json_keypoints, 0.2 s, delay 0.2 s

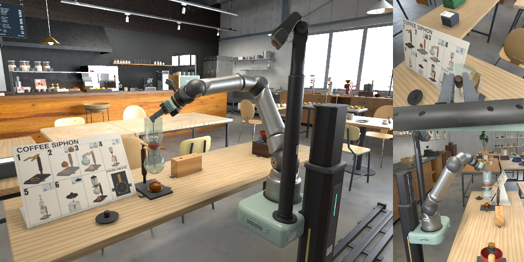R 433 415 351, 65 51 -56, 61 -79 0, 14. Base. Camera -537 963 525, 76 -62 -21, -63 -78 1
{"arm": {"points": [354.4, 354.2, 418.7, 422.5, 428.3, 351.2, 443.2, 401.8, 351.3]}, "base": [0.0, 0.0, 0.000]}

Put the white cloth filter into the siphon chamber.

{"arm": {"points": [376.9, 371.8, 437.4, 426.8, 429.8, 343.6, 446.6, 404.2, 343.8]}, "base": [0.0, -0.2, 0.000]}
